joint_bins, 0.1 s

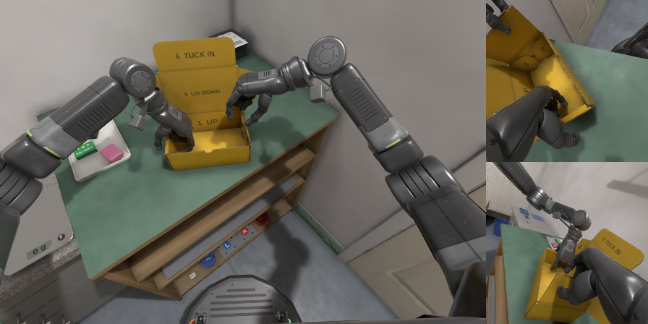R joints 56 24 -39 88 93 -74 -36, 487 -20 984, -6 39 -92, 14 91 38, 18, tips 15 24 125, 15 70 125, 6 43 74, -10 40 66, -22 39 59. L joints 64 35 -60 86 76 -88 -40, 494 169 871, -4 36 -93, -12 93 36, 40, tips 15 -9 124, 15 -84 125, 6 -44 75, -10 -40 66, -21 -39 60. Torso joints 284. Base. Head -2 52. Camera 86 -15 1366, 58 -1 -82, -4 -100 -1

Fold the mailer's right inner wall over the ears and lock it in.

124 133 134 130 133 129 126 43 128 128 128 128 128 128 128 128 128 128 128 128 128 128 128 128 128 128 128 128 128 128 148 128 128 128 128 128 128 128 128 128 128 128 128 128 128 128 128 128 128 128 128 128
